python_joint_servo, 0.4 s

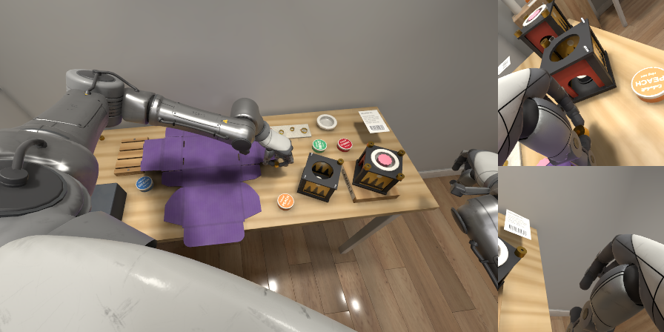R joints 12 43 -22 121 9 -67 42, 625 -335 993, 30 -6 -95, 95 0 31, 14, tips 16 29 122, 18 72 124, 7 47 80, -11 43 71. L joints 51 53 -79 109 62 -35 0, 562 122 858, 0 1 -100, -34 94 1, 4, tips 17 -36 122, 18 -65 123, 7 -48 68, -11 -46 60. Torso joints 826. Base. Head 24 56. Camera 120 28 1512, 51 23 -83, 40 -92 0
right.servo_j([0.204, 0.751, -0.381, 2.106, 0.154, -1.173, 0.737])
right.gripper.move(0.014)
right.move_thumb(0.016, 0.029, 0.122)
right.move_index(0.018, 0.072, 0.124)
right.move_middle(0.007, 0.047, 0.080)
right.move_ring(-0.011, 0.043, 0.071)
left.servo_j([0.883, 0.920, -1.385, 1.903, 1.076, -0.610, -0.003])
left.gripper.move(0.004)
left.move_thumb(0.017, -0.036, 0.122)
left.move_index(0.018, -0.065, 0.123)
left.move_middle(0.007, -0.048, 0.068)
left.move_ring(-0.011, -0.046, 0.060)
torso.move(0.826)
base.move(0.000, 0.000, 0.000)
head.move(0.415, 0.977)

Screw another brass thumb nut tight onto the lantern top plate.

right.move_thumb(0.016, 0.030, 0.123)
left.servo_j([0.724, 0.865, -1.227, 2.017, 0.653, -0.827, 0.506])
left.gripper.move(0.000)
left.move_thumb(0.017, -0.045, 0.119)
left.move_index(0.020, -0.057, 0.120)
left.move_ring(-0.011, -0.046, 0.061)
head.move(0.413, 0.977)
